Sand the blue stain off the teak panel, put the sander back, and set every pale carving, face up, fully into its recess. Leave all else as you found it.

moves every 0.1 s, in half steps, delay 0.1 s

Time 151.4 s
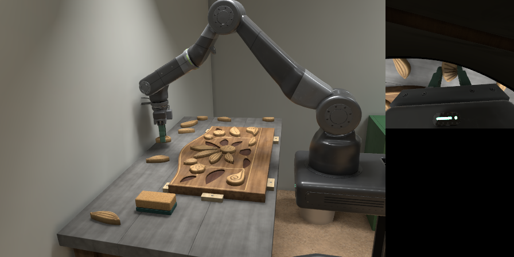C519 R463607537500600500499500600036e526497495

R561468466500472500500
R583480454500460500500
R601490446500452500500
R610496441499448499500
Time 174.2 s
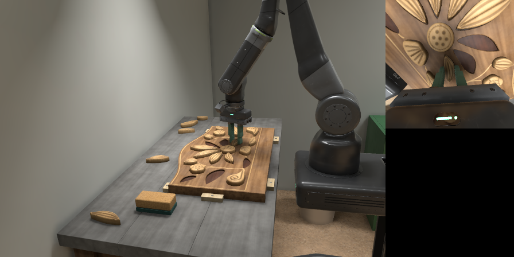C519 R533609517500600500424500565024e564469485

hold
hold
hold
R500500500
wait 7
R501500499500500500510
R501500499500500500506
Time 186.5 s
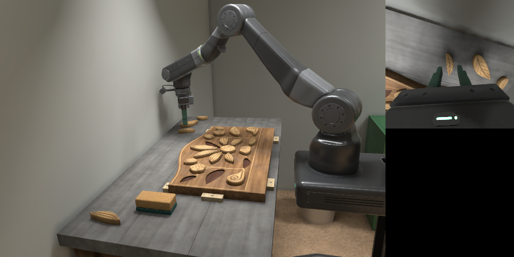C519 R484605578500600500494500600037e536499517

R501500499500500500500
hold
hold
hold
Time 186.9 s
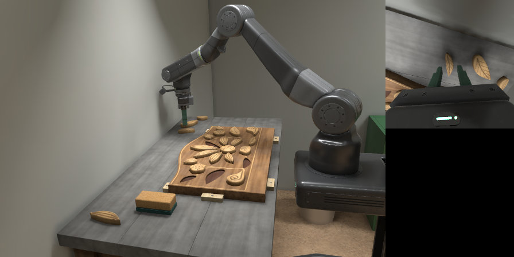C519 R484605578500600500494500600037e536500518

hold
hold
R501496496
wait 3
R501508499
R501518499
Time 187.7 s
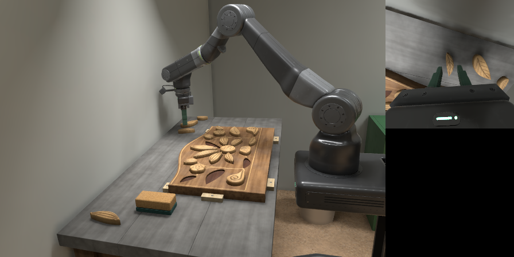C519 R484605578500600500494500600037e536499517

R500530497
R500534497
R500532497
R501522499500500500475
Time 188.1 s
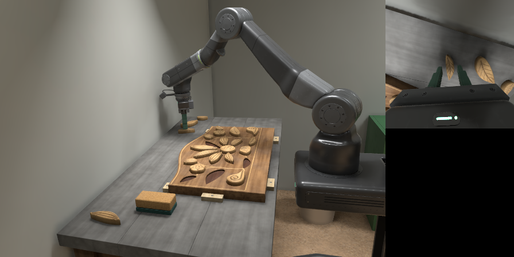C519 R483611578500600500494500600037e534502519

R501510499
hold
hold
hold
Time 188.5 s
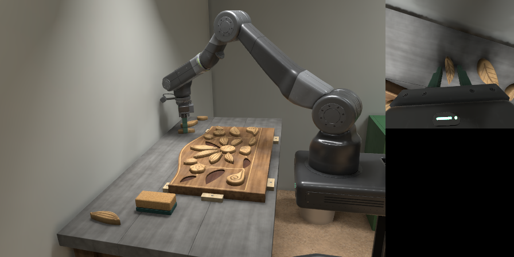C519 R483615578500600500494500600035e533504519

hold
R501496499
R501488499
R501478499
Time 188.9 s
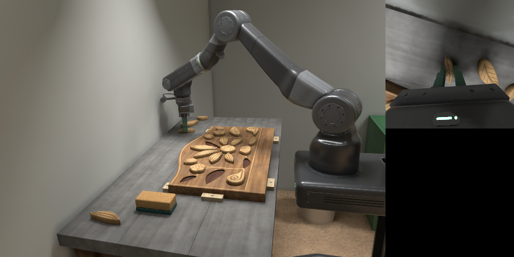C519 R484614578500600500494500600020e533504519

R501466496
R504456493
R509452481500508500500
R518456465500518500500
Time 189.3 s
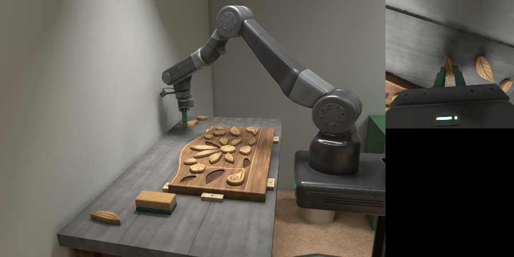C519 R484607577500600500495500600020e535500518

R531468436500530500500
R542480412500544500500
R553490394500552500500
R558496385500558500500
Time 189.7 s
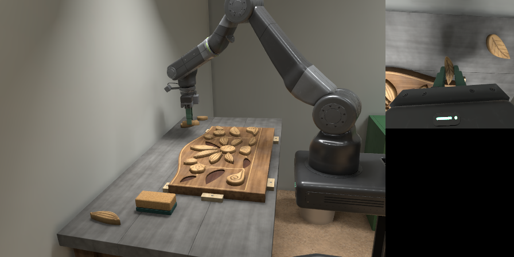C519 R491601562500600500521500598020e541489509

R559498384500560500500
R559498381499560499500
R559498381499560499500
R559500381500560500500
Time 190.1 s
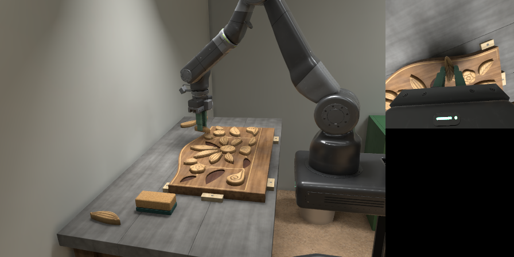C519 R504601537500600501561499579020e551477495

R561500382499560501500
R561498382497560500500
R559498384497560500500
R558498382500560500500
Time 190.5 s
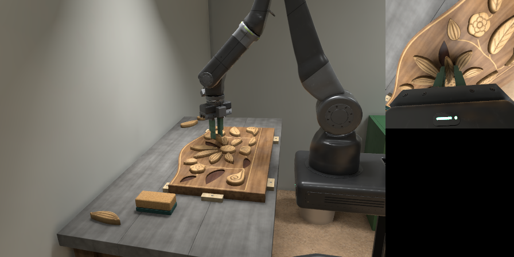C519 R517601512500600500589500545020e561469482

R559498381500562500500
R559500384497560500500
R554504393497554500500
R546506407497548500500
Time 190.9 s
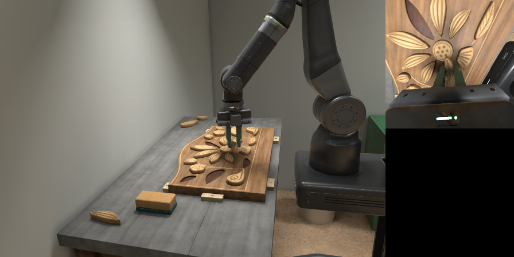C519 R529601488500600501600500502020e573464469

R533508430497536500500
R522512455499524499500
R510510477499512499500
R502508491
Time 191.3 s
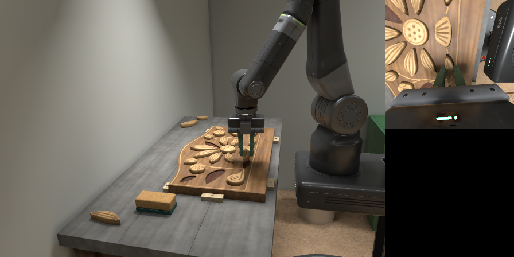C519 R536603474500600501598500479020e578463464

R500504500500502500500
hold
R500500500
hold
hold
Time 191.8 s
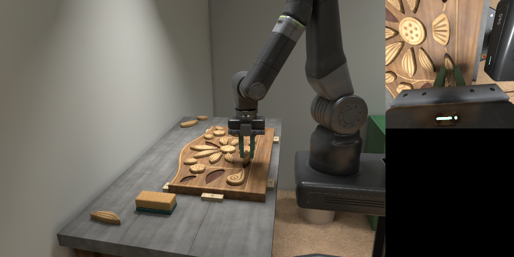C519 R536604474500600500597500477020e576463463

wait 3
R500500503
hold
hold
R500500500
hold
R500502500
R501504501
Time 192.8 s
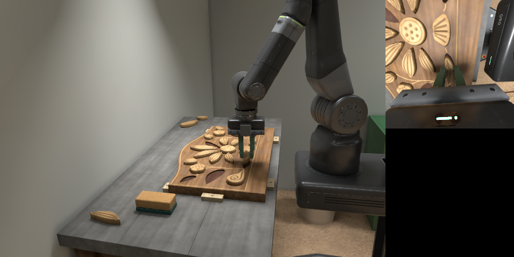C519 R536604474500600500597500477020e576463463

R501508501499500501500
R501514501
R501516501
R500516500
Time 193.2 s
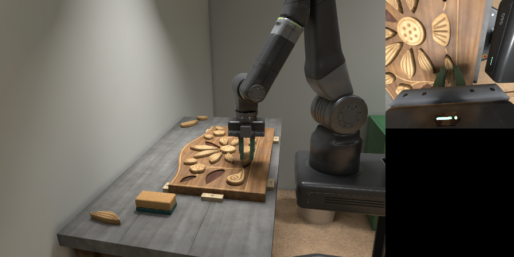C519 R536606474500600500597500477020e573464463

R500514500
R500510500
R501506501
hold
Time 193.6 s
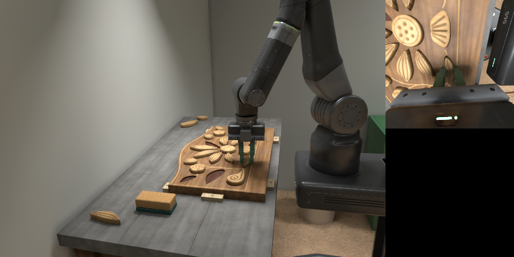C519 R536609474500600500597500477020e570465463

hold
hold
R500500500
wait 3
R501500501500500500510
R501500501500500500506
hold
R500500500
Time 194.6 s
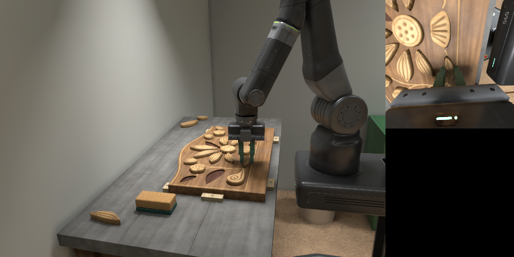C519 R536609474500600500597500477020e570465463

hold
hold
hold
R501494501
R500488503
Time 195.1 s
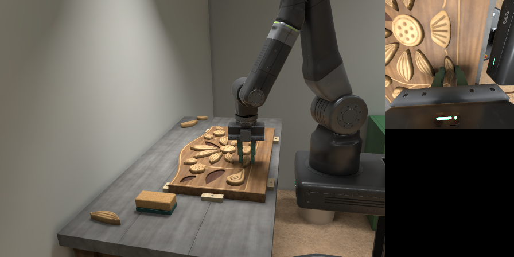C519 R536609474500600500597500477026e569465463

R500480508500502500500
R495476523500506500513
R491476549500514500500
R484480574500522500500
